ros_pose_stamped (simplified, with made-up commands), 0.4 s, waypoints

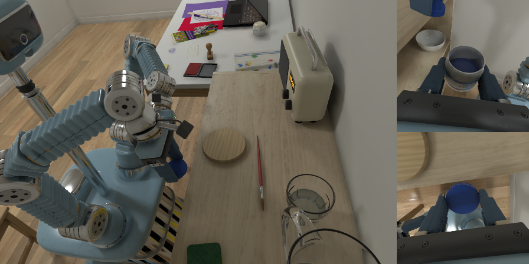R 408 -149 948, 20 2 -98, 3 -100 -1, 55. L 325 -62 888, 10 -92 -39, -99 -11 0, 54. Camera 600 -497 1439, -22 67 -71, 98 17 -14
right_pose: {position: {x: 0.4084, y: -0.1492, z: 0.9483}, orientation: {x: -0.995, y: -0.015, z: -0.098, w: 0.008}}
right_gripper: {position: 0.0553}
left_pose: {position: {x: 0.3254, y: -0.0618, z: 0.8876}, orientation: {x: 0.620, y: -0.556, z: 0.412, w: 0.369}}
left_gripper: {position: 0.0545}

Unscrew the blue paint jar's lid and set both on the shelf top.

right_pose: {position: {x: 0.4751, y: -0.1834, z: 0.9333}, orientation: {x: -0.991, y: 0.091, z: -0.098, w: 0.016}}
right_gripper: {position: 0.0454}
left_pose: {position: {x: 0.3862, y: -0.0616, z: 0.9476}, orientation: {x: 0.688, y: -0.471, z: 0.455, w: 0.313}}
left_gripper: {position: 0.0440}
